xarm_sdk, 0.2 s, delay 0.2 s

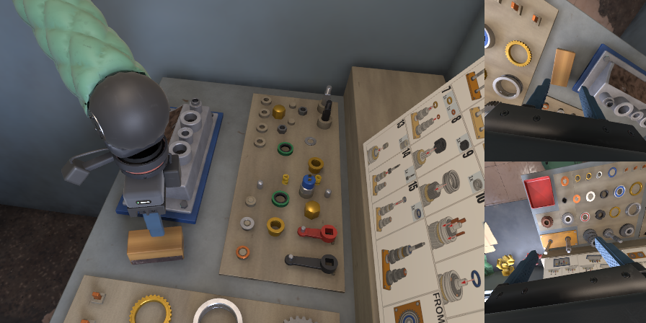R 633 -105 402, 0 0 -100, 0 100 0, 110. L 569 429 101, 0 0 -100, -18 98 0, 56. Base. Camera 710 112 601, -2 65 -76, 100 6 2
right.set_servo_cartesian([633.1, -104.9, 402.2, -179.8, 0.0, 180.0])
right.set_gripper_position(850)
left.set_servo_cartesian([568.6, 429.2, 100.8, 179.8, 0.0, -169.7])
left.set_gripper_position(436)
base.move(0.0, 0.0, 0.0)

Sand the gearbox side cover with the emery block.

right.set_servo_cartesian([633.5, -105.1, 400.7, -179.9, -0.1, 180.0])
left.set_servo_cartesian([557.5, 415.8, 34.1, 180.0, 0.0, -169.7])
base.move(0.0, 0.1, 0.0)
